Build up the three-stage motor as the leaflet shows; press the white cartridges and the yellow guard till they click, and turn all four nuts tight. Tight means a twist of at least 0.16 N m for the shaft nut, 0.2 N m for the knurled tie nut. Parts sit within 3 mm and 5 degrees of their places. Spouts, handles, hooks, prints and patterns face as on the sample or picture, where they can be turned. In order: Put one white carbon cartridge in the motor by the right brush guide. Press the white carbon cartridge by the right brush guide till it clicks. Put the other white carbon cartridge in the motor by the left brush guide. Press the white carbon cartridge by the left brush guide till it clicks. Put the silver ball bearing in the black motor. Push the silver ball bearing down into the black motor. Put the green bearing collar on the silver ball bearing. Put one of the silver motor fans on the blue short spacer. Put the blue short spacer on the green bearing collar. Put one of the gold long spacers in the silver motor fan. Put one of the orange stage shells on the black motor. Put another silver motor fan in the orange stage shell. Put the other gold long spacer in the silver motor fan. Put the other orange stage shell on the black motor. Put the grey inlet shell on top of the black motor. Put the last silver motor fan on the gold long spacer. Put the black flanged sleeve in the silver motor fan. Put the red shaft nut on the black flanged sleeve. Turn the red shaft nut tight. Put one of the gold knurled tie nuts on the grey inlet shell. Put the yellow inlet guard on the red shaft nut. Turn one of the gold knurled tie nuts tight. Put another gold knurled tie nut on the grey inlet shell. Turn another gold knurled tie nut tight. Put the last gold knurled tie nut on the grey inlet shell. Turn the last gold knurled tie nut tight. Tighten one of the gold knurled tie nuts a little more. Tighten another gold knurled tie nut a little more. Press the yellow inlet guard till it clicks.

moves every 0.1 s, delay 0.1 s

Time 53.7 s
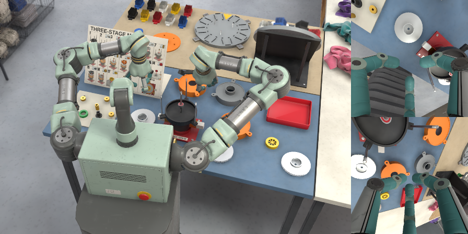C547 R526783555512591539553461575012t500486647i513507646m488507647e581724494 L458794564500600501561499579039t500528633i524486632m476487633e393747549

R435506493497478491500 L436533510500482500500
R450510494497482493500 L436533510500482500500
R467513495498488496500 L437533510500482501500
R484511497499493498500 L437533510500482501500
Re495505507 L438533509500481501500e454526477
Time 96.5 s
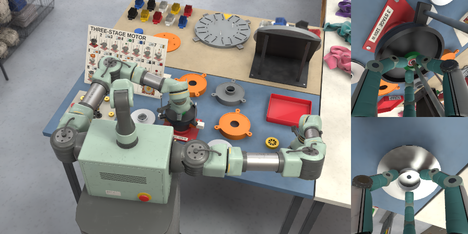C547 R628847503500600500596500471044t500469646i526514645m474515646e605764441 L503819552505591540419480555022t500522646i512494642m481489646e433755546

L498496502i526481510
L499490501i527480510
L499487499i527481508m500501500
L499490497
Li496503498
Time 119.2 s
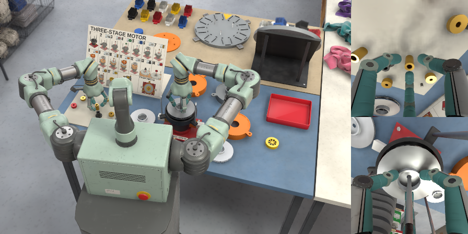C547 R503814556500600500596500472043t500470646i525514645m475514646e564751520 L401844586500600500437500578035t500526646i522487646m478487646e355767535

R501499499t500506498i492495497m507496498 Lt500489500i491506500m509505500
R501491498t500499500i501500500m499500500 L501498499t500497500i499501500m501500500
R501479498t500498500i502501500m499501500 L500498499500499500500t500496499i494504498m506503498
R501460498t500497500i502501500m498501500 Lt500496500i496502500m504502500
R500443499t500496500i503502500m497502500 Lt500496501i497502501m503502501
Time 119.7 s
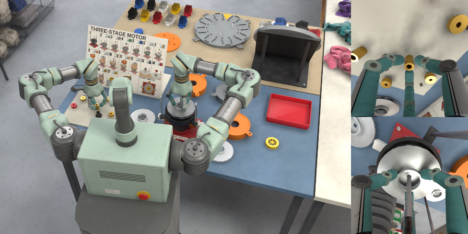C547 R504811556500600500596500472048t500467646i528515646m472515646e564750520 L401844587500600500437500577022t500519646i516491646m483490646e355767535

R500433499t500490500i509506500m491506500 Lt500497501i497501501m502501501
R503433500i509505501 L501496498t500499499i498501499m502501499
R516455506i507504501 L502488499500501500500t500494497i491505496m508505496
R532483513 L505476498t500490495i487508493m513508493
R546512520 L519464494t500489496i486508493m513508493
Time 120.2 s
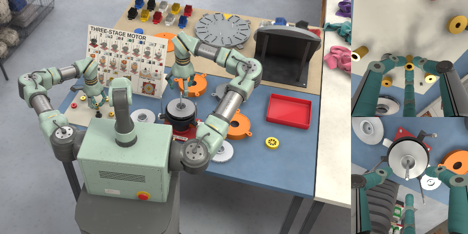C547 R507789558500600500596500472068t500457646i537521647m464521646e564734516 L401841586500600500437500578013t500514646i512493646m487493646e355766535

R552530522i501501500m499501501 L535456489t500490496i487507493
R554539521 L549453484
R554542517t500500501 L556452482500499501500
R555543512 L558454480500498500500
R555543506 L558454480
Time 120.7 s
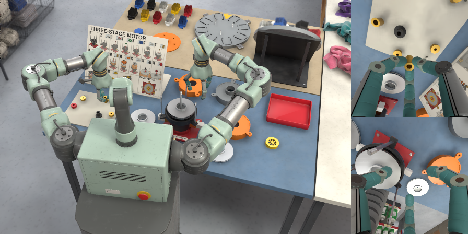C547 R526801566500600500596500472070t500457646i537521647m463522647e571741513 L417825582500600500437500577012t500514646i512493646m487493646e360759538

R555543498501499500500 L558456480500498500500
R554544491 L558455481
R553543485 L559455481500498500500
R552542480 L558455481m512506494
R551541477 L558455480
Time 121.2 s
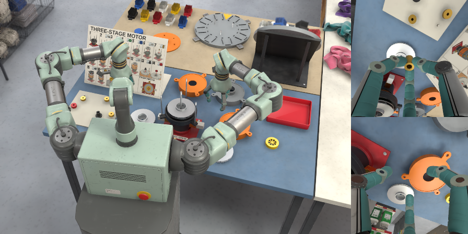C547 R548819565499600500596501473070t500457647i537521647m463522647e582751504 L440808575500600500435499576012t500514646i512493646m487493646e375749544

R548539476 L558456480500499500500
R539531479 L558456480500498500500
R529522484500499499500 L558457481
R516512490 L559459481500498499500
R507505495 L560463480
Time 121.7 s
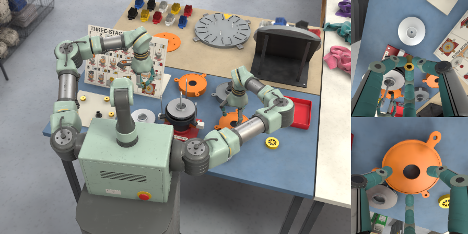C547 R565833557500600500596501473070t500457647i537521647m463522647e591759493 L465790568499600500433499574012t500514646i512493646m487493646e395738547

L563471479500498499500t500492496i488507493m512505494
L566479478
L568488477500498500500
L566495478
L552503482
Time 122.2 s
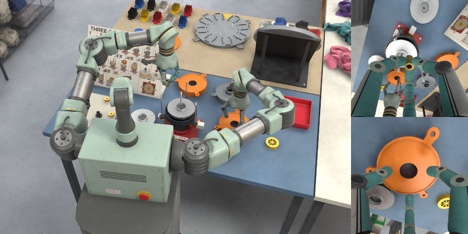C547 R567834556500600500596500474070t500457647i537521647m463522647e592760492 L491781560500600500431500573012t500514646i512493646m488492646e421730544

L535509487
L517508493
hold
hold
hold
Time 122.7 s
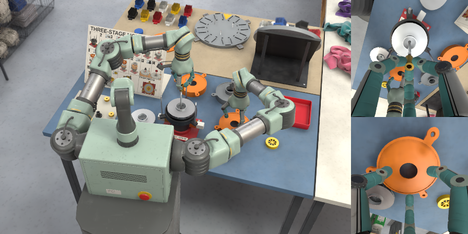C547 R567834556500600500596500474070t500457647i537521647m463522647e592760492 L504783556499600500431500572012t500514646i512493646m488492646e435732541

L499499498
hold
hold
L498499499
R497498500 L496499499
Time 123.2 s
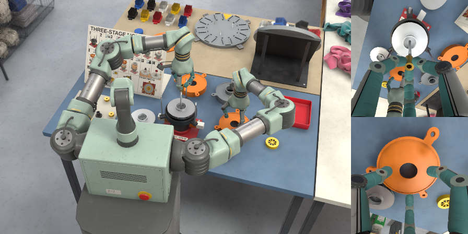C547 R567834556500600500596500474070t500457647i537521647m463522647e592760492 L504783556500600500431500572012t500514646i512493646m488492646e435732541

hold
hold
hold
hold
Rt500496500i503502500m497502500 L498503499
R499500499t500488500i510506500m489506500 L498507500t500491496i487506493m511507494
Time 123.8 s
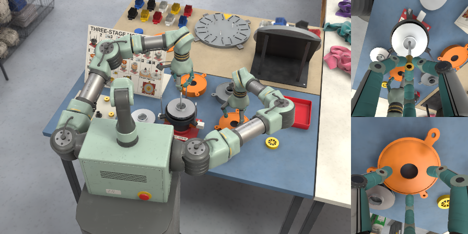C547 R566834557500600500596500474071t500456647i538522647m462522647e592760492 L503784556500600500431500572012t500514646i512493646m488492646e435732541

R499507499t500480500i517510500m482510500 L498510500
R498516499500501500500t500475500i522513500m478512500 L498510500
R498524499t500473499i524514499m476513499 L498507499
R498527499t500478497i523513496m477513496
R498524498t500485497m485509496 Lt500492496i488506494m511505495
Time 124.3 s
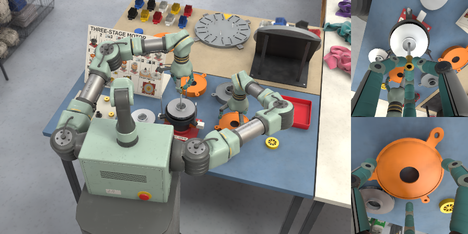C547 R566840557500600500596500473133t500425647i564537647m436537647e591762493 L503787556500600500431500572012t500514646i512493646m487493646e434734542

R499518498t500490497 Li489506494
R499510499t500494498i503502499
hold
Rt500501500
Rt500501500
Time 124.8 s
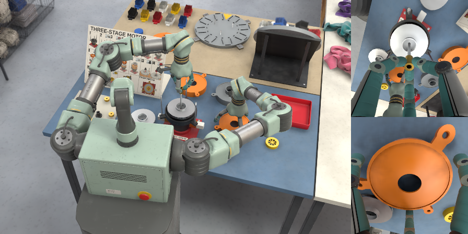C547 R566846557500600500596500473142t500412643i576544644m425544644e591766493 L503788556500600500431500572012t500513646i512493646m487492646e434734542

Lt500493496i490506494
Lm510505495
Rt500510503i492496503m507496503 L499504499
Rt500512503i489494503m510494503 L499514499t500492496i488506493m512506494
L499529499t500491496i487507493m513506493
Rt500505501i494496501m506496501 L498543499
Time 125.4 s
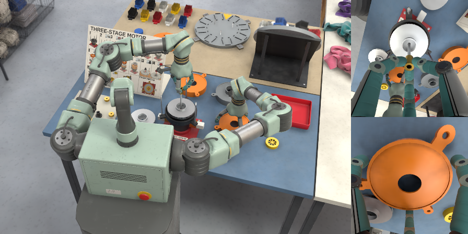C547 R566846557500600500596500473142t500421646i568540646m431540646e591766493 L503790556500600500431500572012t500514646i512493646m487492646e434737543

Rt500495499i495497502m505497502 L498551499
Rt500500501i489493504m511494504 L498552498
Rt500506503i483490505m517491505 L499544498
Ri483491505m517491505 L499532498
Ri483493504 L499518498
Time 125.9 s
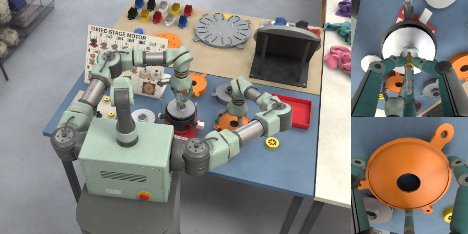C547 R566846557500600500596500473140t500419646i567537647m433537647e591766493 L503808556500600500431500572012t500513646i512493646m488492646e433748546

L499508499
Rm516493504
hold
hold
Rt500520505i468484504m532484504 L498500499500499500500t500496498i493503497m507503497
Rt500537505i447472498m553472498 L498499499500498500500t500501500i499500500m501500500
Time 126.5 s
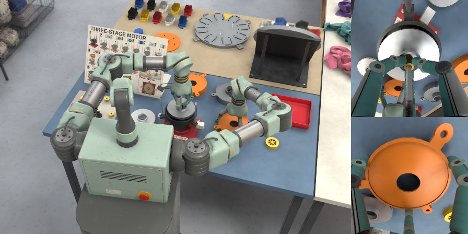C547 R566846556500600500596500473140t500419646i567537647m433537647e591766493 L503813556500600500431500572012t500513646i512493646m488492646e433751546

Rt500544504i438467493m562467493 L498489499500499500500t500502500i501499500m499499500
R499497499i439467492 L499476499500500500500t500503500i502499500m498499500
R499489499 L499456499t500503500i503498500m497498500
R499476499t500541504i440468493m559467494 L498440499t500508500i507496500m493496500
R499457499t500539504i442469494m558467495 L494430498t500508500i508495500m493496500
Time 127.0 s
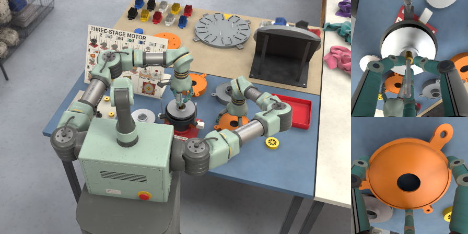C547 R566845557500600500596500473137t500421647i566536647m434537647e591766493 L503805557500600500430500572019t500517646i515491646m485491646e433747545

R499442498t500538504i443471495m556468496 L486430498t500507500m494497500
R498431498t500537504i445471496m555469496 L467449500
R498427499t500536504i446472496m554470497 L447471501e452485507
R498425500t500535504 L432494503e436501513
R498425500i447473497m553470497 L425507503
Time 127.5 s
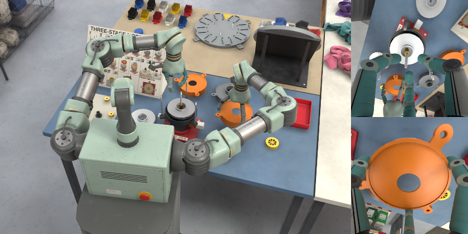C547 R566822556500600500596500473137t500421647i566537647m434537647e592755491 L493784557500600500431500572035t500525646i522487646m478487646e426732543

R498425499 L426517503
R498426498t500534504i448473497 L428524502
R496426498m552471498 L432531502
R491428498 L434535502
R479433499 L435538502
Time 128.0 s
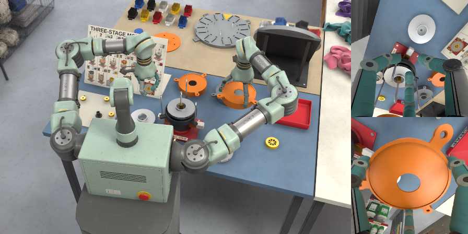C547 R566792556500600500596500473137t500421647i565537647m434537647e590741490 L464792558500600500431500572036t500526646i522487646m478487646e397737547

R464441499 L434539502
R449455499 L434540502
R438469499t500533504i449474497m551471498 L435540502
R431484499 L435539502
R428494499 L436539502
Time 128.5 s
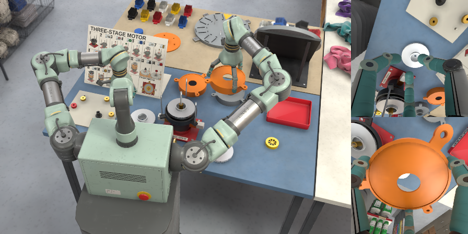C547 R549773556500600500596500473137t500421647i565537647m433537647e582728494 L438809559500600500431500572036t500526646i522487646m478487646e372748543

R427501499500501500500 L436539502
R428505499 L436539502
R429512499i450475498m551472498 L437539502
R432518499 L439537502
R439529499 L449531501
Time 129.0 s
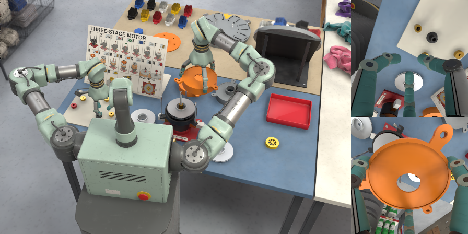C547 R520774556501600500596499472137t500421647i565537647m433537647e571726506 L412825560500600500430500572036t500526646i522487646m478487646e350757532

R449537498 L461523500
R466538498 L478513500
R483533498
R495521498
hold
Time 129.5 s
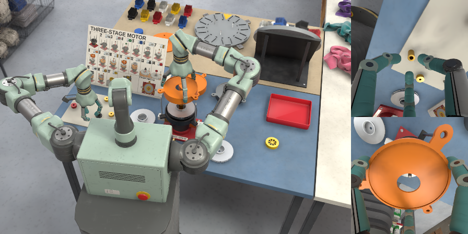C547 R503788556501600500596499472137t500421647i565537647m433537647e562734517 L399833561500600500431500572036t500526646i522487646m478487646e341762524

hold
hold
R500498499
hold
hold
hold
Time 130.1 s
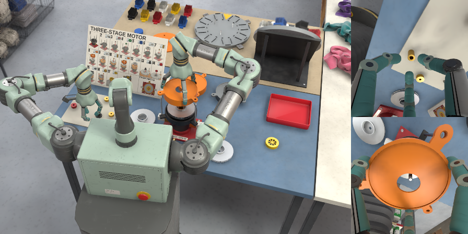C547 R503790556500600500596500472137t500421647i565537647m433537647e562736518 L399833561500600500430500572036t500526646i522487646m478487646e341762523

R502499499 L503498499
hold
Rt500532505m551473499
R502498498
hold
R501498498
